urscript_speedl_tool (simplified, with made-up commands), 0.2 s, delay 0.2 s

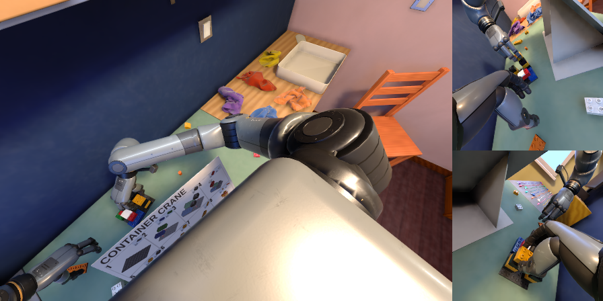R -344 638 156, -1 100 -2, -43 -2 -90, 27, tips 17 23 124, 25 66 125, 6 66 124, -14 43 56. L -456 644 -39, 0 100 0, -39 0 -92, 50, tips 17 -13 124, 27 -80 125, 6 -80 124, -13 -40 66. Base. Camera 738, 0 86 51, 100 0 0

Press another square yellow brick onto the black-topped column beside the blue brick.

right: speedl(in_tool([-0.003, 0.001, 0.017, 0.01, 0.03, -0.02]), a=5)
right: rq_move(227)
right: set_thumb([0.002, 0.005, -0.003])
right: set_index([0.000, -0.011, -0.005])
right: set_middle([0.000, -0.009, -0.006])
right: set_ring([0.000, 0.000, 0.000])
left: speedl(in_tool([0.000, 0.000, 0.000, 0.00, 0.00, 0.00]), a=5)
left: rq_move(123)
left: set_thumb([0.000, 0.000, 0.000])
left: set_index([0.000, 0.000, 0.000])
left: set_middle([0.000, 0.000, 0.000])
left: set_ring([0.000, 0.000, 0.000])
set_base([0.000, 0.000, 0.00])
